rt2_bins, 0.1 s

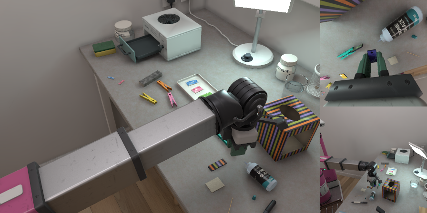R 574 577 68, 0 -1 -100, 41 -91 1, 19. Camera 541 66 690, -24 69 -69, 96 28 -6

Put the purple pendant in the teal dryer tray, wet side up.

0 124 132 129 128 128 132 220
